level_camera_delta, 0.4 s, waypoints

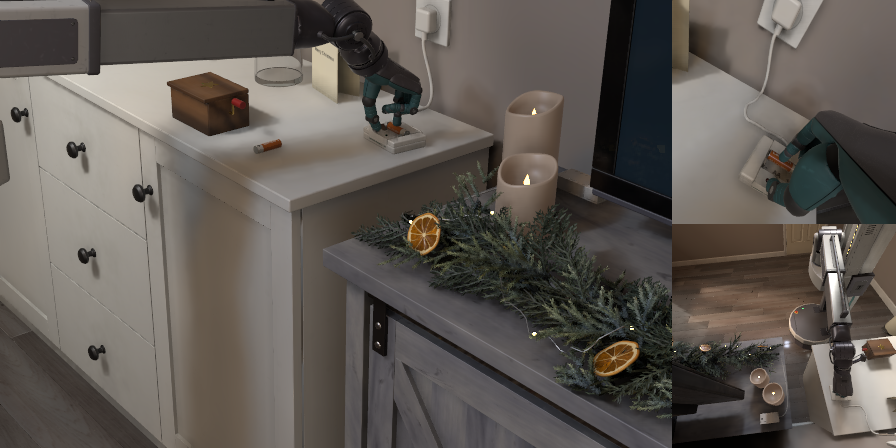R 90 659 1750, -6 99 13, 85 -1 53, 9, tips 15 28 122, 15 68 123, 6 36 86, -9 31 78, -18 32 70. Camera 698, 0 44 90, 100 -1 0

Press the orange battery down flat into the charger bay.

R499505499499500501502t500497500i500501500m500500500r500500500l500500500
